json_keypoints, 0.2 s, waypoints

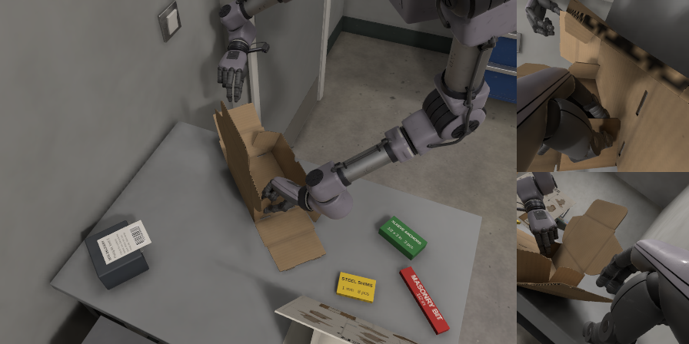R 322 -309 109, 23 55 -80, 30 74 60, 47, tips 15 17 124, 23 79 125, 5 80 125, -11 40 66, -27 37 59. L 310 49 23, 71 -1 -70, -11 99 -13, 0, tips 11 -39 124, 21 -54 126, 5 -50 124, -12 -44 56, -28 -41 51. Base. Camera 424 706 1012, -9 -62 -78, -98 21 -5
{"right": {"points": [294.4, -375.3, 204.8, 312.2, -333.6, 88.7, 332.7, -283.9, 129.2], "thumb": [15.3, 16.9, 124.1], "index": [23.4, 78.7, 125.2], "middle": [5.0, 79.8, 125.1], "ring": [-11.3, 40.0, 65.9], "little": [-27.0, 37.5, 59.2]}, "left": {"points": [225.2, 50.6, 107.6, 309.3, 58.7, 21.8, 311.4, 39.0, 24.3], "thumb": [11.4, -38.9, 123.6], "index": [21.0, -54.1, 125.6], "middle": [5.0, -49.7, 124.0], "ring": [-11.9, -43.9, 56.1], "little": [-27.8, -40.6, 50.6]}, "base": [0.0, 0.0, 0.000]}

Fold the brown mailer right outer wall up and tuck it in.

{"right": {"points": [291.5, -381.8, 198.3, 309.9, -342.5, 81.1, 332.4, -291.2, 122.6], "thumb": [15.3, 13.9, 124.1], "index": [23.4, 79.7, 125.2], "middle": [5.0, 79.0, 125.3], "ring": [-11.3, 40.0, 66.9], "little": [-27.0, 38.3, 59.6]}, "left": {"points": [220.4, 51.6, 94.8, 302.2, 57.8, 6.6, 304.1, 37.7, 9.3], "thumb": [20.6, -75.9, 103.9], "index": [19.0, -32.4, 114.8], "middle": [5.0, -33.8, 113.9], "ring": [-11.6, -42.5, 56.1], "little": [-27.6, -40.6, 50.5]}, "base": [0.0, 0.1, 0.000]}
